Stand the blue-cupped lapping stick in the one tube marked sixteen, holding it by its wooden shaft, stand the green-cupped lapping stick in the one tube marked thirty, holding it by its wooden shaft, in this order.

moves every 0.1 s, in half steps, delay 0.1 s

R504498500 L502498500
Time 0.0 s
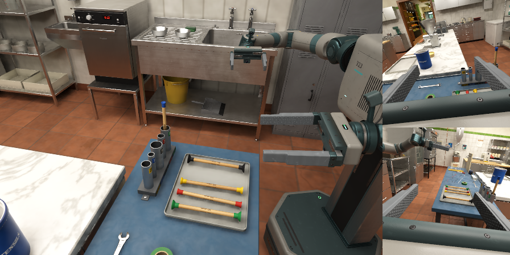C535 R561607511486510401401503514128e642608622 L539587362402512518518502598128e663604294

L497500506
L489504513500500498500
L469510529499500494500
L449516547499500490493
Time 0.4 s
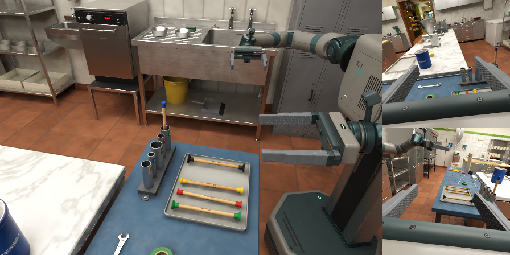C535 R561607511486510401401503514128e643608622 L538587363402513517518502598128e662605294

L431524566499498486500
L418528582498498482493
L414532596498498480500
L416532602496498478492
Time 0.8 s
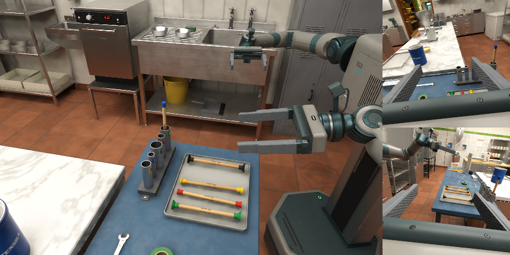C535 R561607511486510401401503514128e643608622 L526591373404521517517501598114e642613301

L419532607498498478500
R504498500 L423532609498498478493
L427534611498498478500e363506605
L431534612496498478491e373500610
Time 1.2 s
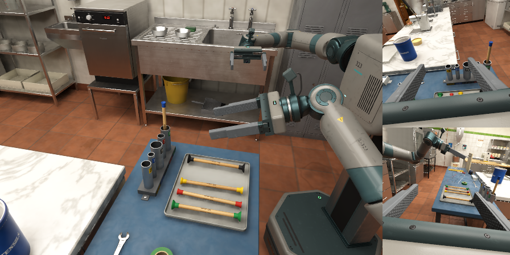C535 R561607511486510401401503514128e643608622 L512597391407534515516500599099e615616315

L435536612496498476500
L439538615496498476492
L443542615498498476500
L445546615496498476491
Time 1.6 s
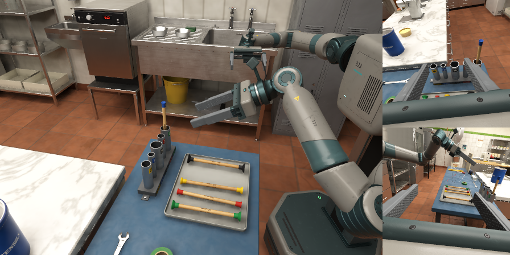C535 R561607512486510401401503514128e643608622 L501604410413547513515500599082e596616334

L447548613496496476500
L447552611497496474491e430488626
L450554606498496476500
L455554596498498476491
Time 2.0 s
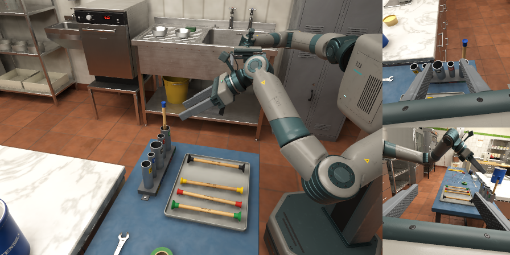C535 R561607512486510401401503514128e643608622 L491612429420559511513500599064e582613353

L462546577498498482500
L473534554499500486500
L485520531499500492500
L495508514500500496500
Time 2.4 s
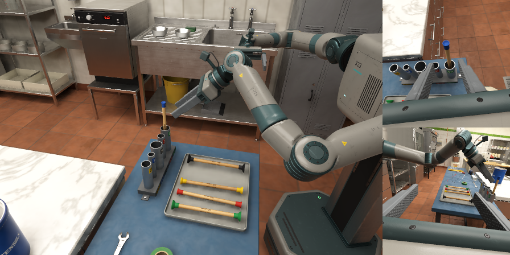C535 R561607512486510401401503514128e643607622 L485620442427568509513500599055e575611370

L500502504
hold
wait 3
L504496496
L505496494
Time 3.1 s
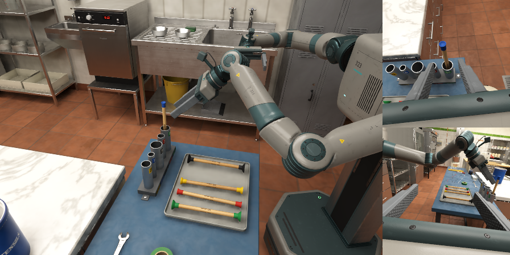C535 R561607512486510401401503514128e643607622 L484621443428569509513500599055e575610372

hold
hold
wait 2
L498502500
L492508499500500500497
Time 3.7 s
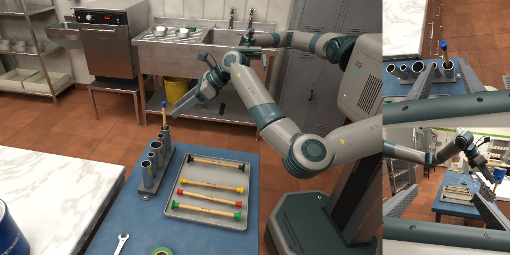C535 R561607512486510401401503514128e643607622 L485621443428569509513500599055e575610372

L480518502
L470528503500500500487
L459536504
L457540504500500500488
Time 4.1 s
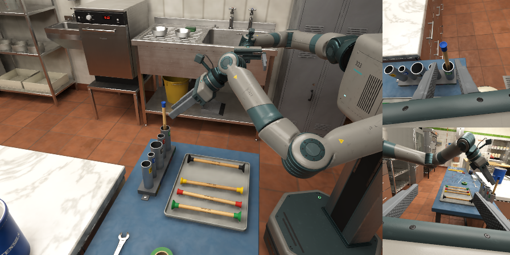C535 R561607512486510401401503514128e643607622 L482623443428569509513500599039e574611373

L461536504
L468528503
L480518500
L488510501
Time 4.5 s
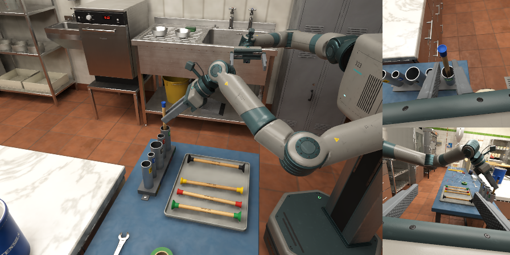C535 R561607512486510401401503514128e643607622 L475630444428569509512500599027e574613377

hold
hold
hold
L502498496500500502473
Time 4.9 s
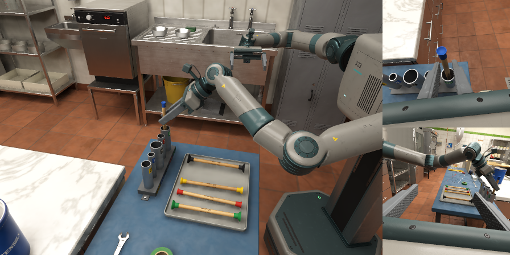C535 R561607512486510401401503514128e643607622 L473631445428569509513500599027e574613378

hold
hold
L502498498
hold
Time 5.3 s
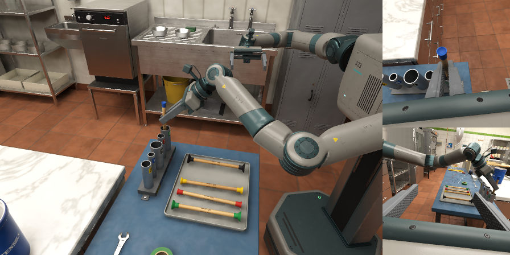C535 R561607512486510401401503514128e643607622 L473631444428568509513500599010e574613377

hold
L502490500
L502480500
L502458498
L504436498
L504408496
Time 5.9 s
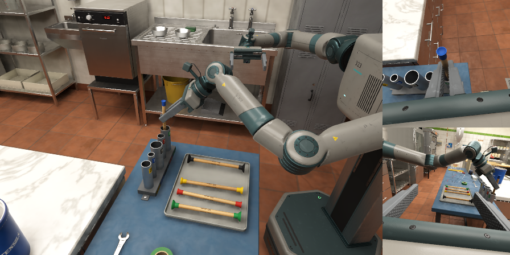C535 R561607512486510401401503514128e643607622 L473629445428568509513500599010e574612378

L504392496
L503380494
L501384488e488432517
L497400472
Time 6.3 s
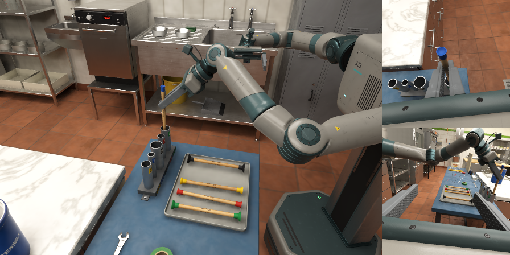C535 R561607512486510401401503514128e643607622 L473613444428568509513500599010e572602379

L493424451
L485452424
L482476400
L479494383
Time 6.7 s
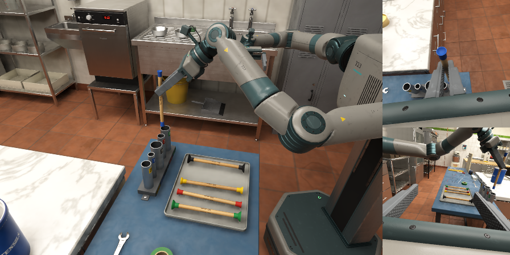C535 R561607512486510401401503514128e643607622 L471600438428569509513500599010e571594377

L478502379
L479508383
L480514394
L486518416
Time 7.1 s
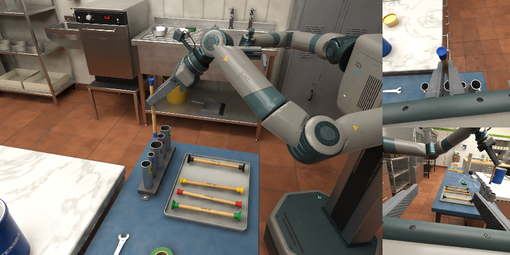C535 R561607511486510401401503514128e643607622 L467599419428568509513500599010e574594366

L490520439
L495518465
L500516482
hold
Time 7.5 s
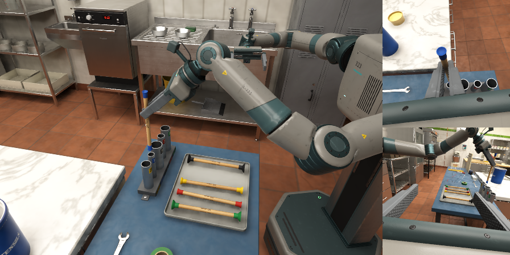C535 R561607512486510401401503514128e643608622 L464603408428568509513500599010e576596360

hold
hold
hold
L502498498500500498500
L502500498
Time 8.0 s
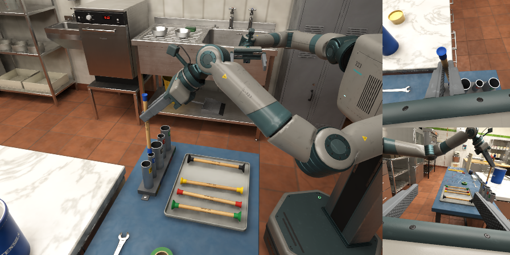C535 R561607512486510401401503514128e643608622 L464604407428568509513500599010e577597360

L504504496
L504508496
L504512496
L502514496
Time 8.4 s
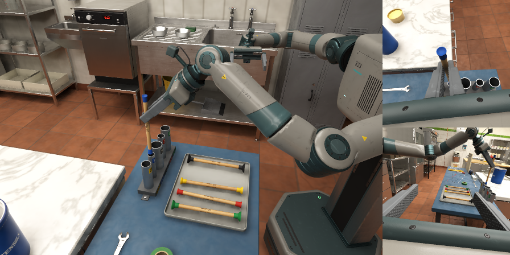C535 R561607512486510401401503514128e643608622 L464605407428569509513500599010e577597360

L502514498
L504510498
L502510498500500498500
hold
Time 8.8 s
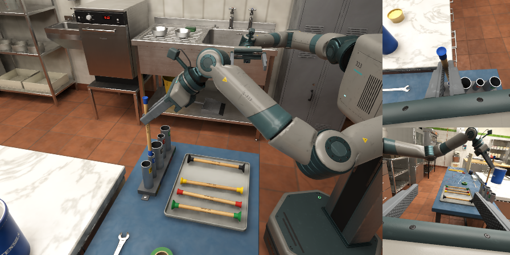C535 R561607512486510401401503514128e643608622 L465606407428568509513501599010e577599359

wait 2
L502506498
L502502498
L502494498
L502488498
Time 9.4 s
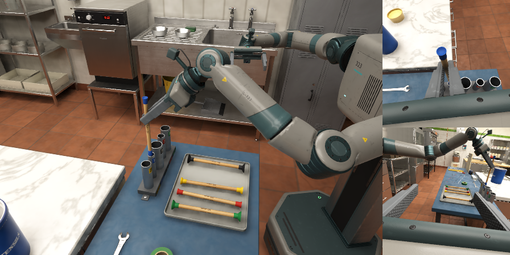C535 R561607512486510401401503514128e643608622 L464606407428569509513500599010e577598360

L502484498
L502482498
L502486498
hold
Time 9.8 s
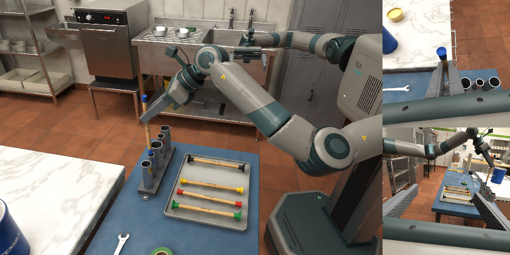C535 R561607512486510401401503514128e643608622 L464605407429570509513500599010e576597360

hold
L502498498
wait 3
L502500498500500502500
L502504496
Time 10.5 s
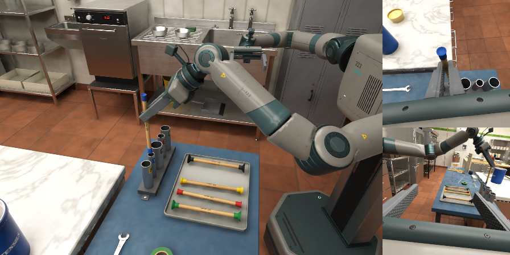C535 R561607512486510401401503514128e643608622 L464604407429570509513500599010e576596360

L502508496
L504512496
L504516498
L504514498
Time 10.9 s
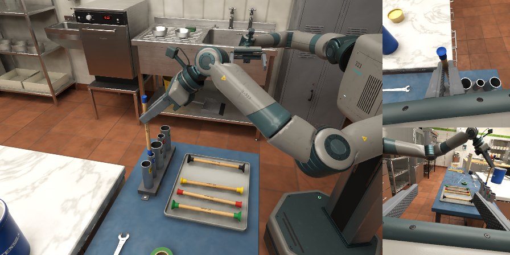C535 R561607512486510401401503514128e643608622 L464606407428569509513501599010e577597360

L502510498
L502510498
hold
hold
L500506498
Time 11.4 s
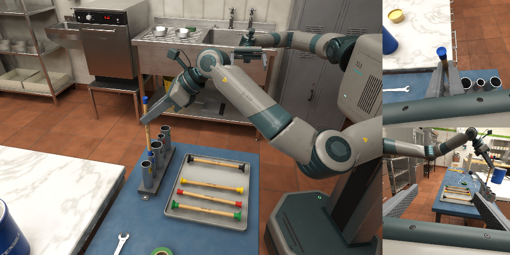C535 R561607512486510401401503514128e643608622 L464606407428568509513501599010e577599359

L500502498
L502494498
L504488498
L506484501
L508482501
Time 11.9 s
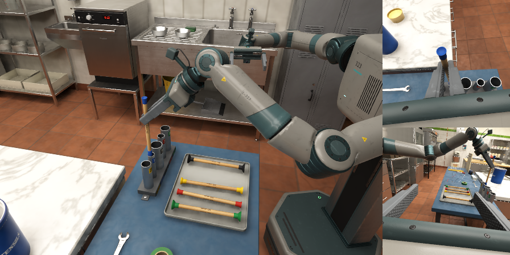C535 R561607512486510401401503514128e643608622 L464606407428569509513501599010e577598360

hold
hold
hold
hold
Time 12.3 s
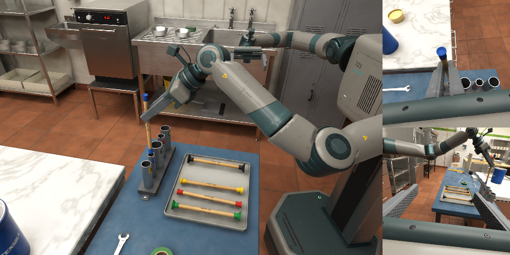C535 R561607512486510401401503514128e643608622 L465604407428569509513501599010e577597360

hold
L504498498
L504502498
L504508496
L502514496
L502516498
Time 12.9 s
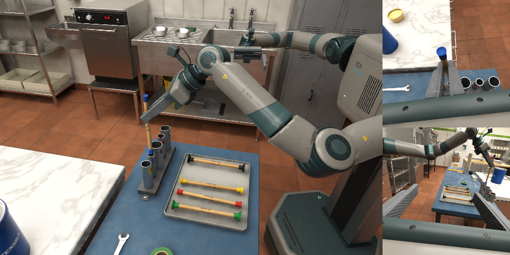C535 R561607512486510401401503514128e643608622 L465605407428569509513501599010e577597360

L502514498
L504510498
hold
hold
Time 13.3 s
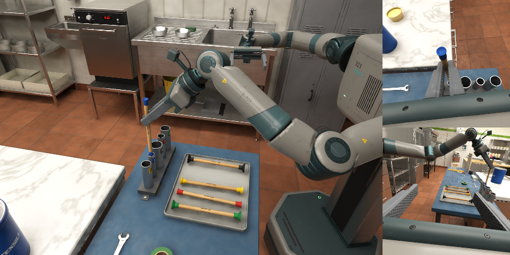C535 R561607512486510401401503514128e643608622 L465608407428569509513501599010e577599359

hold
L502508498
L502522498
L502544498
L502564498
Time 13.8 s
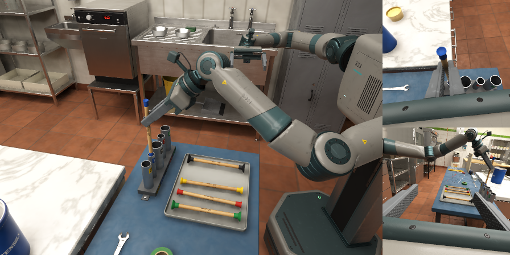C535 R561607512486510401401503514128e643608622 L465609407428569509513501599010e577600359

L502578498
L502584498
L504578498
L504568498
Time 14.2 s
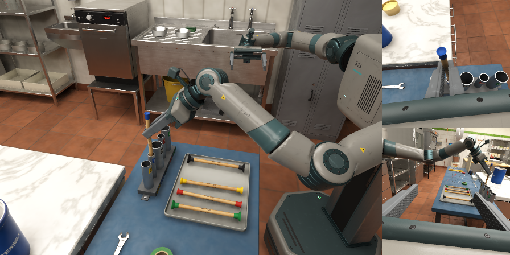C535 R561607512486510401401503514128e643608622 L465621407428569509512501599010e579607358

L504548498
L502530498
L502514498
hold
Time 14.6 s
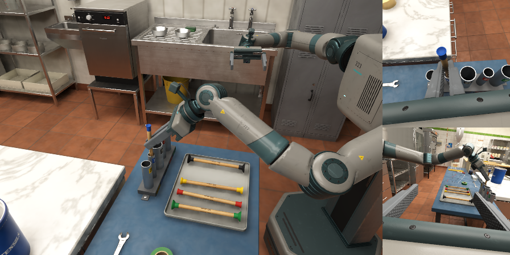C535 R561607512486510401401503514128e643608622 L465631407428569509513500599010e580613357

hold
hold
hold
L502500498500500500522
hold
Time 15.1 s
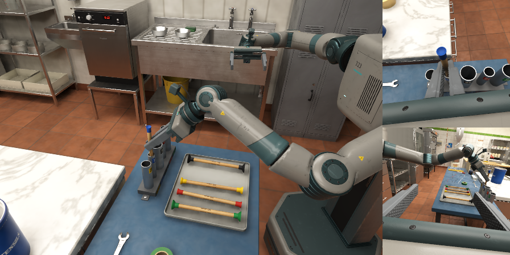C535 R561607512486510401401503514128e643608622 L465631407428569509513501599010e581613357

hold
hold
L504494498
L512488497
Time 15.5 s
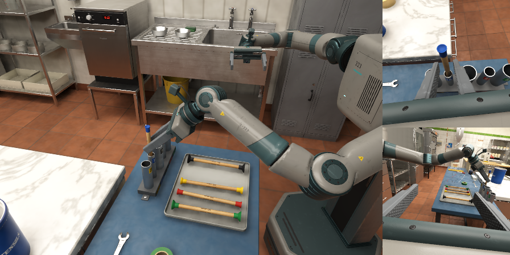C535 R561607512486510401401503514128e643608622 L465632407428569509513501599032e581613357

L521480494
L537474488
L553472475e522510464
L567486456500502500500e536518443
